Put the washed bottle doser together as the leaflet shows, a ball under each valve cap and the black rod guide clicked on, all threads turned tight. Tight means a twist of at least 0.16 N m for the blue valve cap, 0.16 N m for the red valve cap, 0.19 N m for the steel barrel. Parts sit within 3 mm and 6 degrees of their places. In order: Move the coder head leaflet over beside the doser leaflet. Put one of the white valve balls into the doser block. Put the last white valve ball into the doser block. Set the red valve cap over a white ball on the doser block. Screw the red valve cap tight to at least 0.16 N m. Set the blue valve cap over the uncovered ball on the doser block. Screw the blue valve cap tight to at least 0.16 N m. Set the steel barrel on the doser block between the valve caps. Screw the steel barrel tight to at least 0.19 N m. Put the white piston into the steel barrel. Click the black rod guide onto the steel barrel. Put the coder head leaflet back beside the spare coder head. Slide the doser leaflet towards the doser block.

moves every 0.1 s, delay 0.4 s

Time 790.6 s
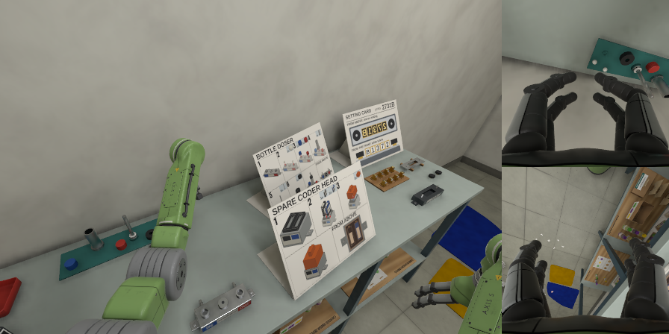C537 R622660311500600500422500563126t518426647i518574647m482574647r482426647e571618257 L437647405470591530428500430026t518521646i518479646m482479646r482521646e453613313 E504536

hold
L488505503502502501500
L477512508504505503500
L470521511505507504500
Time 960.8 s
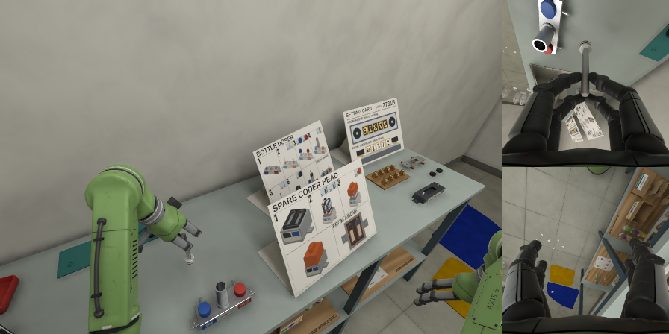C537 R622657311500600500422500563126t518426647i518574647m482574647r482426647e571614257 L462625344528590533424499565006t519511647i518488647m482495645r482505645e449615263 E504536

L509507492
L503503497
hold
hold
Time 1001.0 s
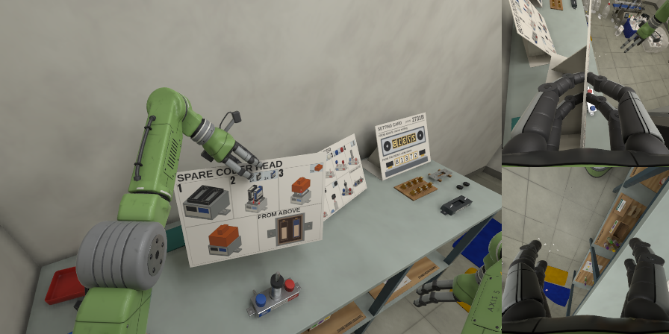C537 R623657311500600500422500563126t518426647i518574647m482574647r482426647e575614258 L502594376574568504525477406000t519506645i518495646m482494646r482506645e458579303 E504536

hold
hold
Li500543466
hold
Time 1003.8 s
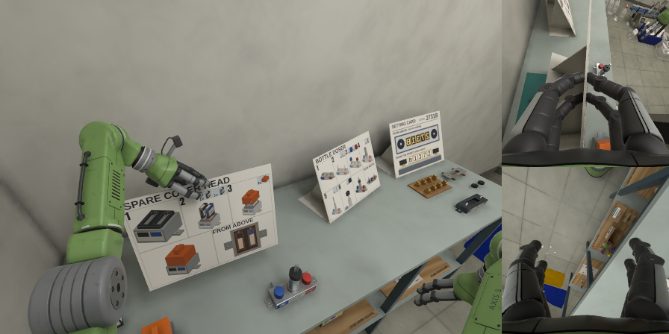C537 R622656311500600500422500563126t518426647i518574647m482574647r482426647e570612256 L463610370572567516541477412000t519506645i518495646m482494646r482506645e438591289 E504536

L496527487499498500500
L498523491
L498521494499499500500
L497519501498499499500
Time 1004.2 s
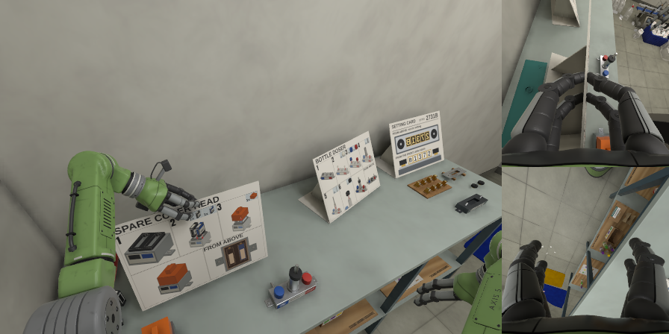C537 R622656311500600500422500563126t518426647i518574647m482574647r482426647e571612257 L458623365571568519545478413000t519506645i518495646m482494646r482506645e437598282 E504536

L495517507496498498500
L493512512494498498500
L491509515494498498500
L490508517494498498500
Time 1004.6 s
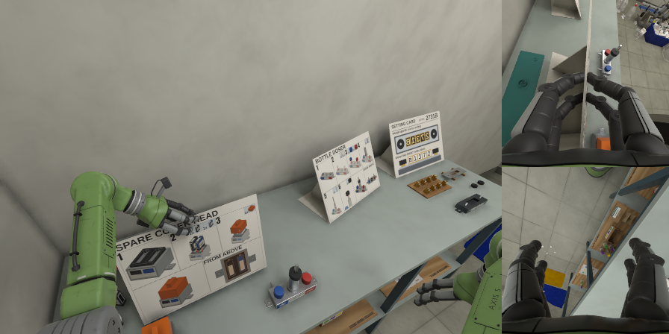C537 R622656311500600500422500563126t518426647i518574647m482574647r482426647e570612257 L457635362571567520547475415000t519506645i518495646m482495646r482506645e438605278 E504536

L491508516494498498500
L492508513495498498500
L494507510496498499500
L495505507497498499500
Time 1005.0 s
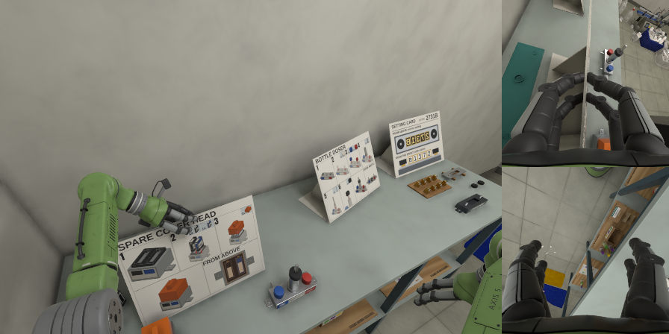C537 R622656311500600500422500563126t518426647i518574647m482574647r482426647e570612257 L453640369573566515548466419000t519506645i518494646m482495646r482507645e434603287 E504536

L497504505498498500500
L498502503499499500500
hold
hold
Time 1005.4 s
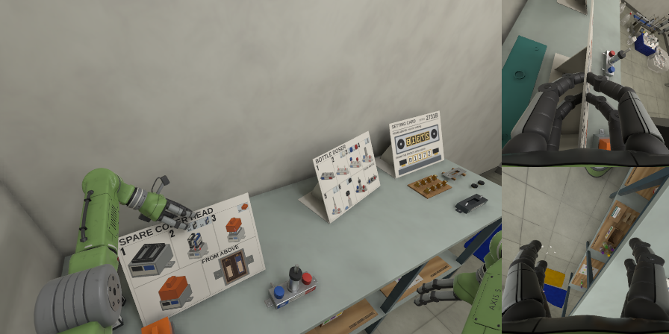C537 R622656311500600500422500563126t518426647i518574647m482574647r482426647e571612256 L451643374575565512548459423000t519506645i518494646m482495646r482507645e431601294 E504536

hold
Lt500485492i500525486m500524486r500476486
Lt500501500i500501500m500501500r500499500
Li500499500m500499500r500501500e500504500
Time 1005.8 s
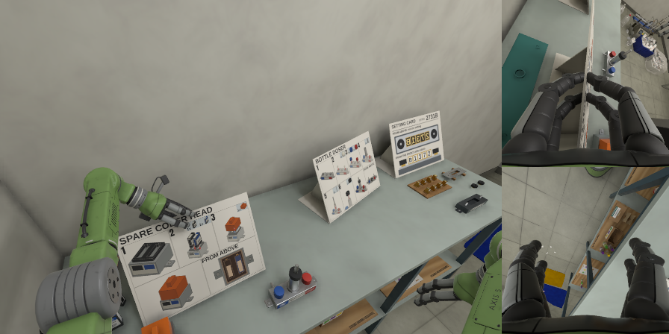C537 R622656311500600500422500563126t518426647i518574647m482574647r482426647e570612257 L450643376575565511549458424000t519506645i518494646m482495646r482507645e430600296 E504536

Lt500501500i500499500m500499500r500501500
Lt500501499i500499499m500499499r500501499
Lt500502499i500498499m500498499r500501499
Lt500510500i500489499m500490500r500509500
Lt500513502i500486500m500486501r500514501
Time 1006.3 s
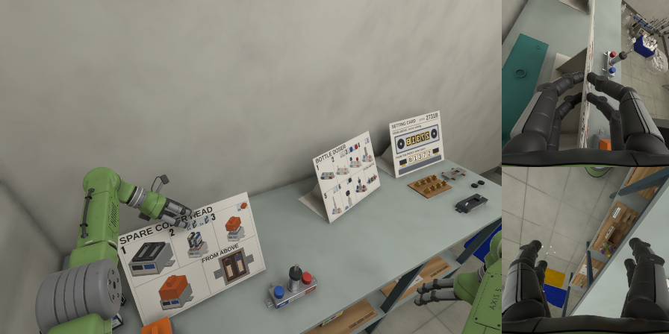C537 R622656311500600500422500563126t518426647i518574647m482574647r482426647e571612257 L450643376575565512549458423000t519509646i518492647m482492646r482509646e431600296 E504536

Lt500509501i500489500m500489501r500511501
Lt500504501r500505501
hold
hold
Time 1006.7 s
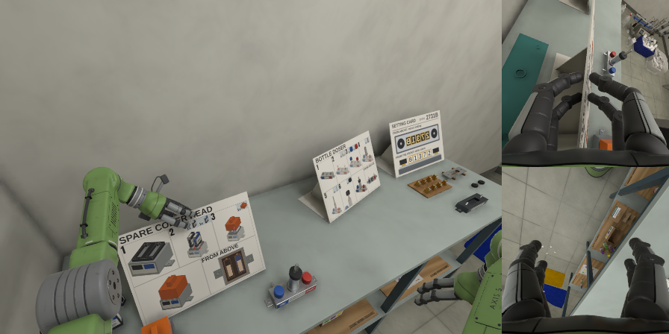C537 R622656311500600500422500563126t518426647i518574647m482574647r482426647e570612257 L450643375575565512549458423019t519518646i518483646m482484646r482517646e430601296 E504536

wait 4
L497496499
L491489501
L486484502
L484481503
L485477507500498501500
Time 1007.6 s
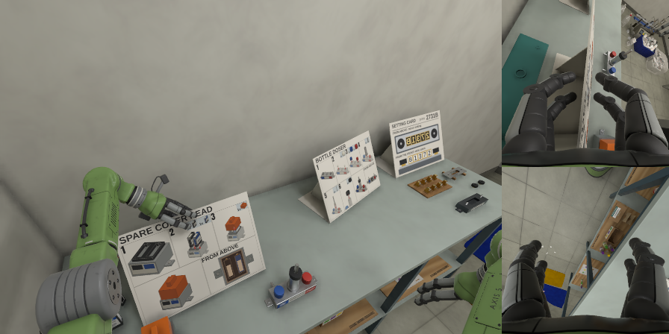C537 R622656311500600500422500563126t518426647i518574647m482574647r482426647e570612257 L450642376575565512549458423028t519522647i518478646m482478647r482522647e430600296 E504536

L486473513500495502500
L494474521501493502500
L506481530501492503500
L511491532501492503500
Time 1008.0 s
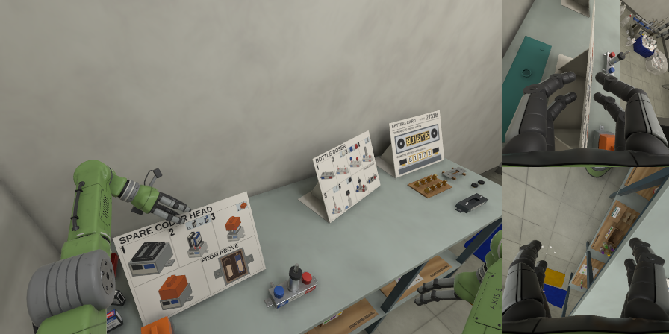C537 R622656311500600500422500563126t518426647i518574647m482574647r482426647e570612257 L445637377575565512549458423028t519522647i518478646m482478647r482522647e428596298 E504536

L507501529501493502500
L502504521501495502500
L500502509501497501500
hold
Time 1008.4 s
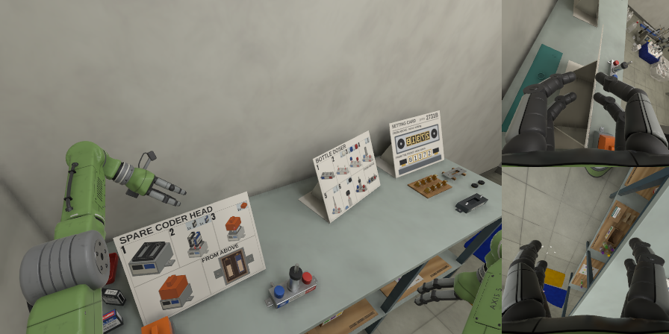C537 R622656311500600500422500563126t518426647i518574647m482574647r482426647e571612257 L443626389571568519558460429028t519522647i518478646m482478647r482522647e427589305 E504536

hold
hold
hold
hold
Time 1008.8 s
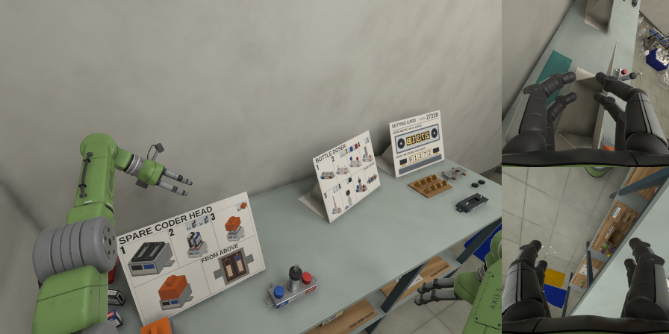C537 R622656310500600500422500563126t518426647i518574647m482574647r482426647e570612256 L444628396568569523562461432028t519522647i518478646m482478647r482522647e427588308 E504536

L501501499
hold
hold
hold
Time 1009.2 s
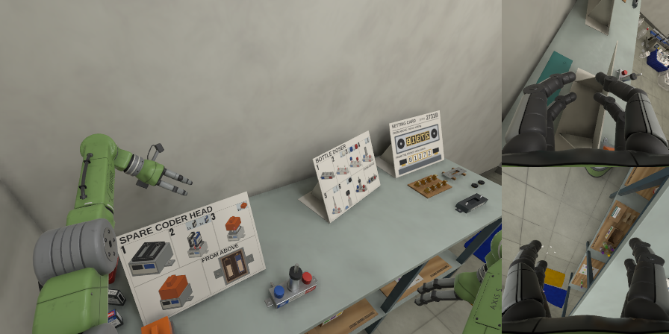C537 R622656311500600500422500563126t518426647i518574647m482574647r482426647e571612257 L444628396568569524563462432028t519522647i518478646m482478647r482522647e427589308 E504536

B501499500
B503494500
B507487501
B511479501
B514473501
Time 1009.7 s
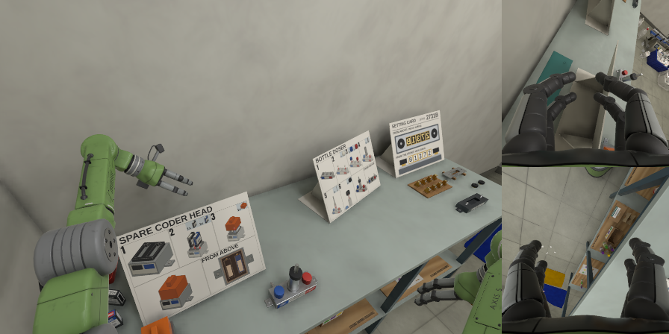C537 R622656310500600500422500563126t518426647i518574647m482574647r482426647e571612256 L444628396568569524563462432028t519522647i518478646m482478647r482522647e427589308 E504536

L506499501 B517467501
B521461502
B524455502
B526451503
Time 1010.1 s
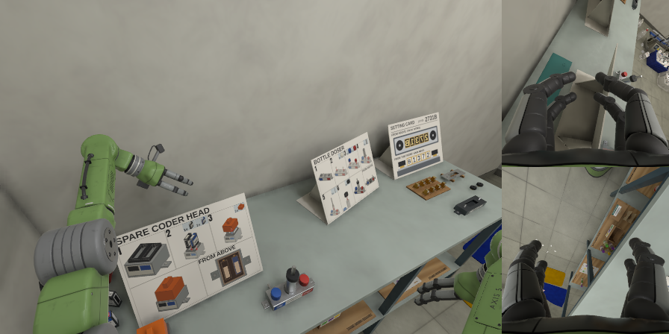C537 R623655311500600500422500563126t518426647i518574647m482574647r482426647e575612258 L445628397569569524563461432028t519522647i518478646m482478647r482522647e431589310 E504536

B527447503
B529444503
B531441502
B533439502
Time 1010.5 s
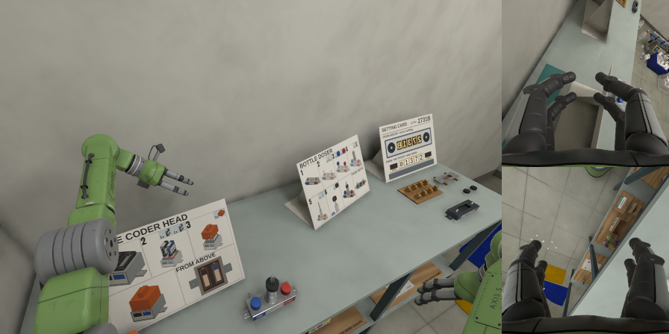C537 R623656311500600500422500563126t518426647i518574647m482574647r482426647e571612257 L445628397568569524563462432028t519522647i518478646m482478647r482522647e428589309 E504536

B533437503
B533437503
B533438503
B532439503
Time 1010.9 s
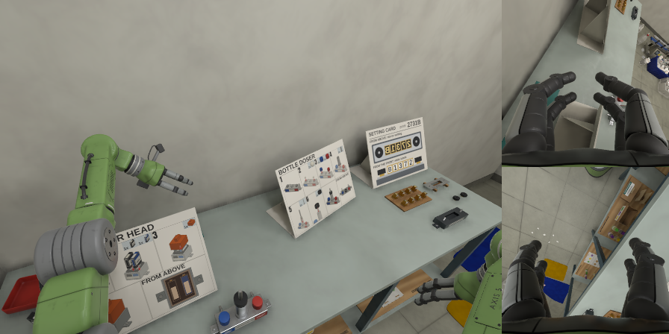C537 R622655311500600500422500563126t518426647i518574647m482574647r482426647e575612259 L444628396568569524563462432028t519522647i518478646m482478647r482522647e431589310 E504536

B531441503
B530444503
B528448502
B526451502
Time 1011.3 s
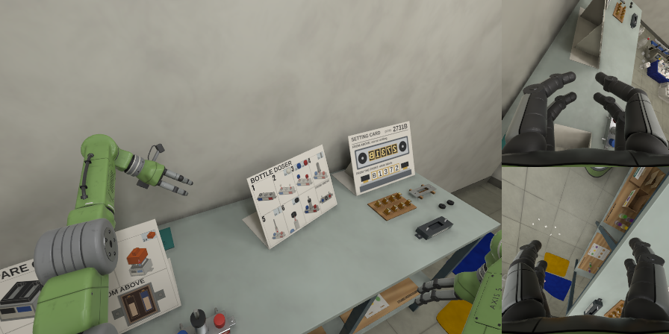C537 R622656310500600500422500563126t518426647i518574647m482574647r482426647e570612256 L444628396568569524563462432028t519522647i518478646m482478647r482522647e427589308 E504536

B523456502
B520462502
B517468501
B514473501
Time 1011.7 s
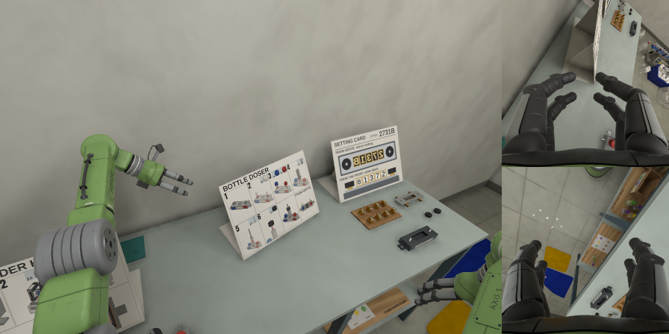C537 R622656310500600500422500563126t518426647i518574647m482574647r482426647e570612256 L444628396568569524563462432028t519522647i518478646m482478647r482522647e426589308 E504536

B510480501
B506487501
hold
hold
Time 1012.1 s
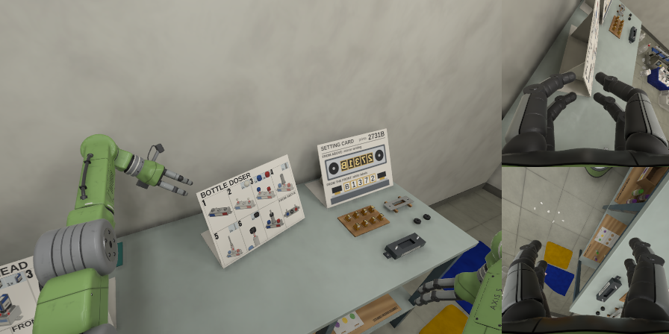C537 R622656310500600500422500563126t518426647i518574647m482574647r482426647e569612256 L444628396568569524563462432028t519522647i518478646m482478647r482522647e426589307 E504536

hold
hold
hold
hold
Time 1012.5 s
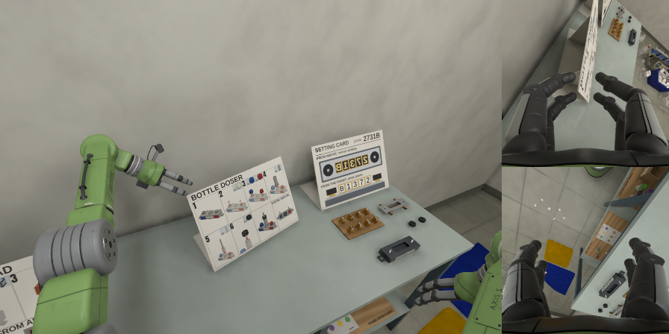C537 R621656310499600500422500563126t518426647i518574647m482574647r482426647e569612256 L444628396568569524563462432028t519522647i518478646m482478647r482522647e426589307 E504536

hold
hold
hold
hold
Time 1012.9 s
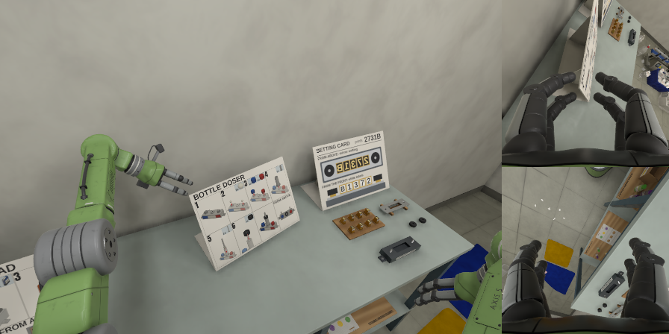C537 R623655311500600500422500563126t518426647i518574647m482574647r482426647e571612257 L445628396568569524563462432028t519522647i518478646m482478647r482522647e428589308 E504536

L504507502t500498500i500501501m500502500r500498500
L510515506t500498499i500502500m500503499r500496499
L514518507t500491497i500512496m500513496r500487496
L516517506t500499499i500502499m500502499r500498499
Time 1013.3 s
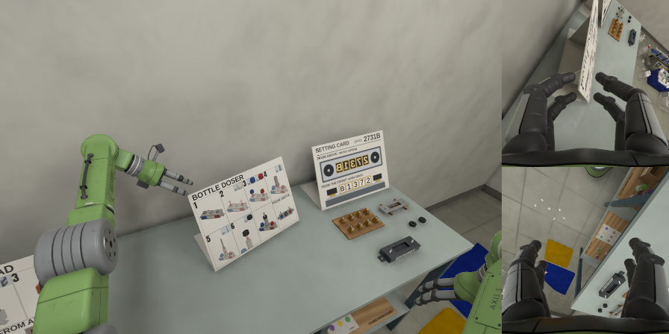C537 R622656310500600500422500563126t518426647i518574647m482574647r482426647e570612256 L444628396568569524563462432028t519522647i518478646m482478647r482522647e427589308 E504536

L518517505t500494498i500509497m500509497r500491497
L518516503501500500500t500503502i500496502m500495502r500505502
L516513502r500505502
L513510501
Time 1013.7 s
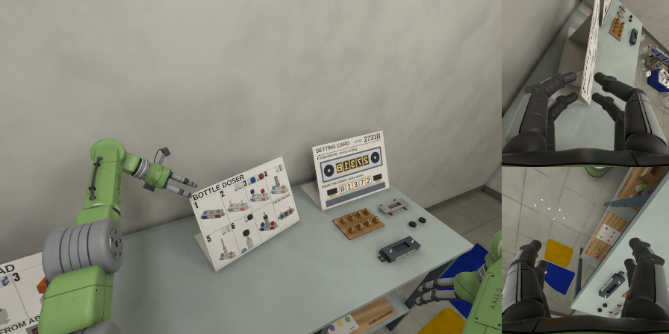C537 R622656311500600500422500563126t518426647i518574647m482574647r482426647e571612257 L448633399568569524562461432021t519518645i518482646m482483645r482517646e429591310 E504536

L507506499i500498501
hold
L500499499
L500499499
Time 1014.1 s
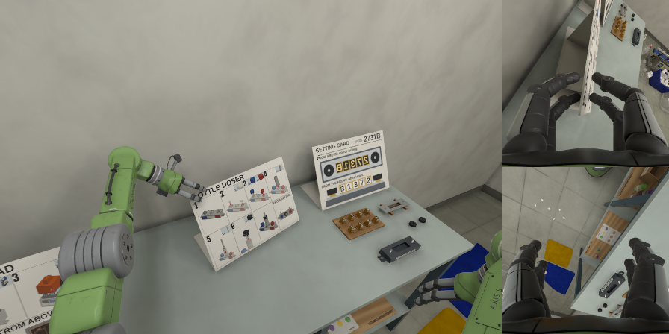C537 R622656310500600500422500563126t518426647i518574647m482574647r482426647e570612256 L456641401568569524562462432020t519518646i518482646m482482646r482517646e433595311 E504536

Lt500497500i500503500m500502500r500497500
Lt500495500i500505500m500505500r500495500
Lt500495500i500505500
Lt500495500i500505500m500505500r500495500
Lt500495500i500505500m500505500r500495500
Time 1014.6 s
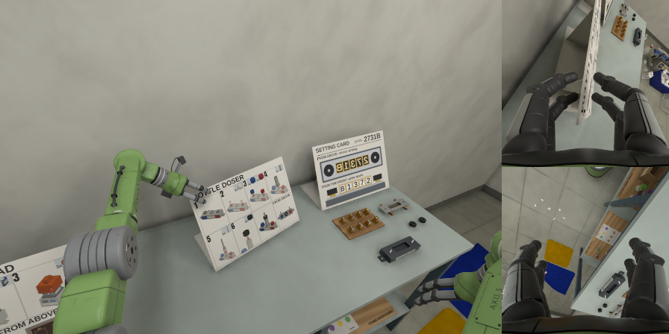C537 R622656310500600500422500563126t518426647i518574647m482574647r482426647e570612256 L457642401568569524563462432021t519518647i518481647m482481646r482518647e433596311 E504536

Lt500495500i500505500m500505500r500495500
Lt500495500i500505500m500505500r500495500
Lt500495500i500505500m500505500r500495500
Lt500499500i500506500m500505500r500495500
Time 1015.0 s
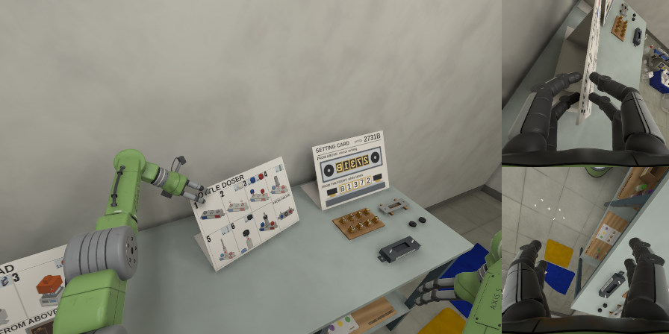C537 R622656311500600500422500563126t518426647i518574647m482574647r482426647e570612256 L457642401568569524563462432010t519512647i518487647m482487647r482513647e433596311 E504536

Lt500494497i500509496m500509496r500491496
Lt500481489i500527484m500526484r500474484
Lt500470480i500540469m500539470r500460469
Lt500468478i500543465m500542466r500458465
Lr500459467
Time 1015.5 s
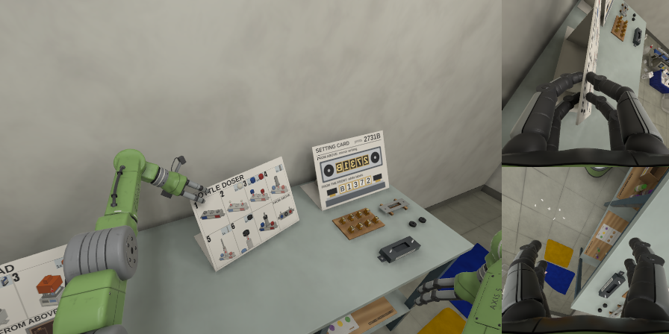C537 R622656311500600500422500563126t518426647i518574647m482574647r482426647e570612257 L457642401568569524563462432000t519508647i518492648m482492647r482508648e433596311 E504536

Lt500470479
L499497498
hold
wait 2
B499502499
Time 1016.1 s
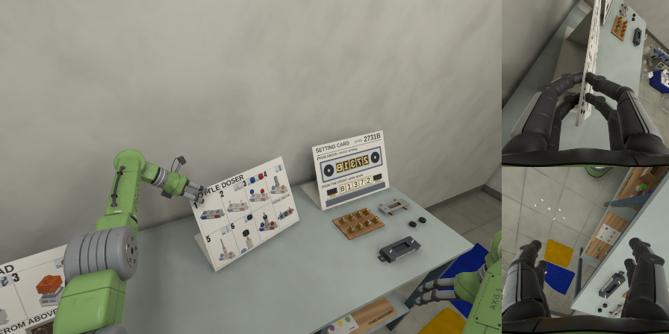C537 R622656310500600500422500563126t518426647i518574647m482574647r482426647e570612256 L457643401569569524562462432000t519505645i518493646m482493646r482505645e433596311 E504536

B495508498
B489516496
B483525494
B479533492
L494497495 B474541491
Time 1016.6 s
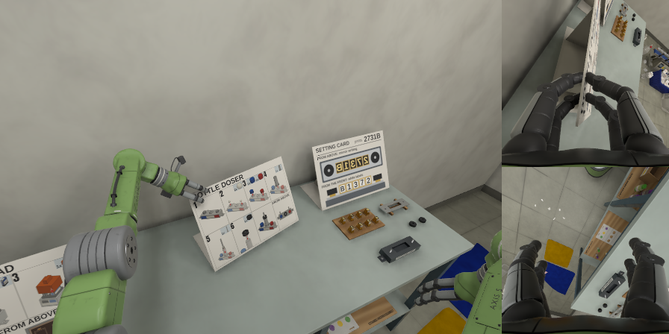C537 R622656310500600500422500563126t518426647i518574647m482574647r482426647e569612255 L457642401568569524563462432000t519505645i518493646m482493646r482506645e432596310 E504536

B470546489
L498499498 B468550488
B466554487
B464556487
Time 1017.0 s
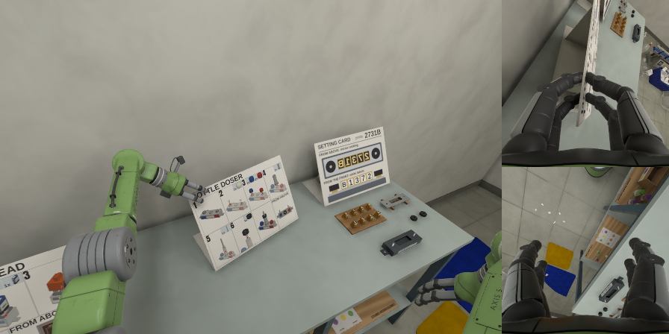C537 R621656310500600500422500563126t518426647i518574647m482574647r482426647e566612253 L456642401568569524563462432000t519505645i518493646m482493646r482506645e429596308 E504536

B463557486
B464556486
Lt500471480i500543464 B466553487
B468550488
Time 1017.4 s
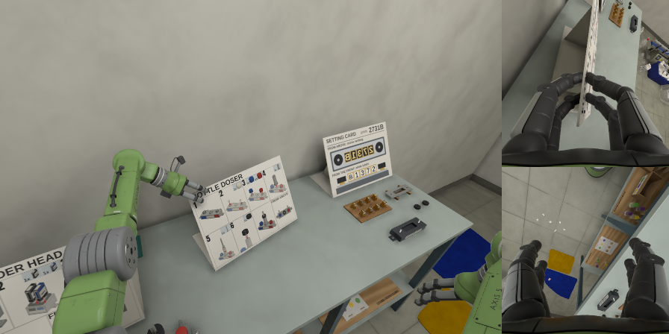C537 R622656310500600500422500563126t518426647i518574647m482574647r482426647e570612256 L457642401568569524563462432000t519505645i518493646m482493646r482506645e433596311 E504536

B471545489
B475539491
B479532493
B484524494
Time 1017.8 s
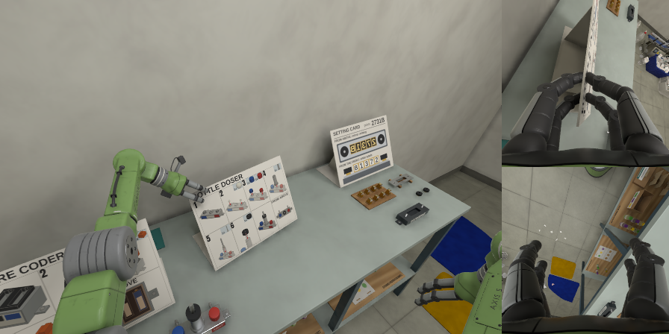C537 R623655311500600500422500563126t518426647i518574647m482574647r482426647e569612255 L457642401569568525562462432000t519505645i518493646m482493646r482506645e432596310 E504536

B490516496
B496507498
hold
hold
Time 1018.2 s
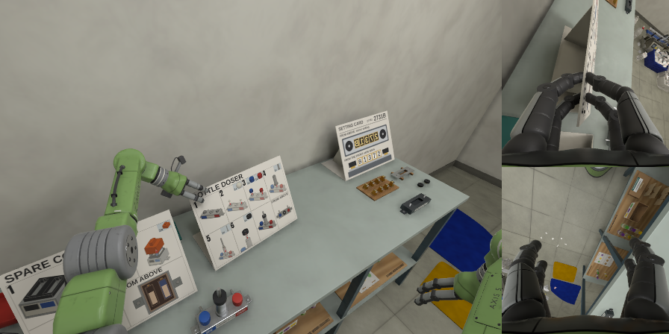C537 R623655311500600500422500563126t518426647i518574647m482574647r482426647e572612257 L458642402569568524562462432000t519505645i518493646m482493646r482506645e435596311 E504536

hold
hold
hold
hold
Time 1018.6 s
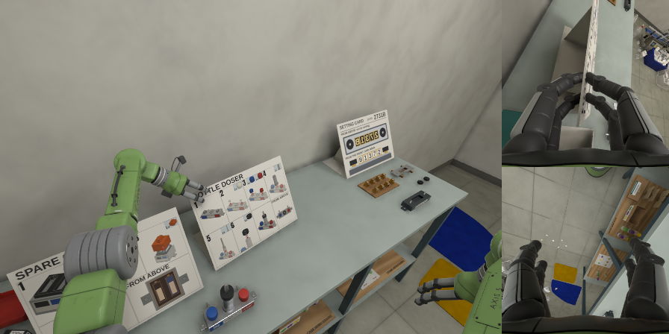C537 R623656311500600500422500563126t518426647i518574647m482574647r482426647e571612257 L458642402569569524563462432000t519505645i518493646m482493646r482506645e434596311 E504536

hold
hold
hold
Lt500475484i500539471m500537472r500464474
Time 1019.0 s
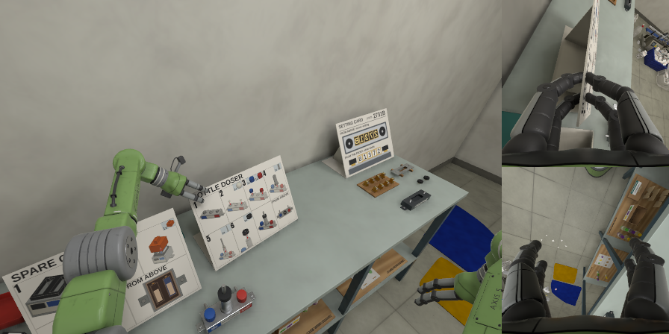C537 R622656310500600500422500563126t518426647i518574647m482574647r482426647e570612256 L457642401569569524563462432000t519505645i518493646m482493646r482506645e433596310 E504536

Lt500489495i500519491m500518491r500483492
Lt500501500i500500501m500500501r500500501
Li500499500m500499500r500501500e500503501
Lt500501499i500499499m500499499r500501499
